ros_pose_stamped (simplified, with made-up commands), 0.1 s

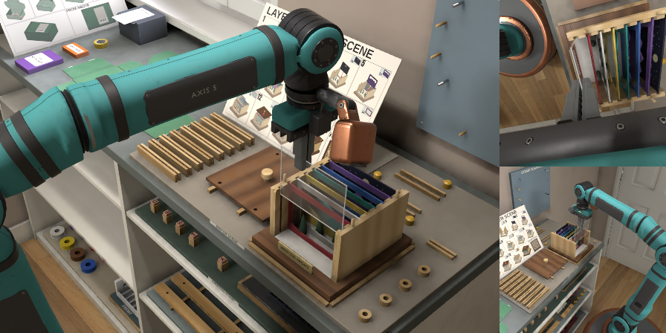R 509 42 234, 0 0 -100, 96 29 0, 2. Base. Camera 61 -754 875, 33 74 -58, 91 -40 -1
pose: {position: {x: 0.5088, y: 0.0418, z: 0.2336}, orientation: {x: -0.595, y: -0.804, z: -0.002, w: 0.000}}
gripper: {position: 0.0020}
base: {forward: 0.0000, left: 0.0000, turn_left: 0.000}

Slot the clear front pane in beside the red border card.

pose: {position: {x: 0.5085, y: 0.0414, z: 0.1996}, orientation: {x: -0.595, y: -0.804, z: -0.002, w: 0.000}}
gripper: {position: 0.0000}
base: {forward: 0.0001, left: 0.0000, turn_left: 0.000}
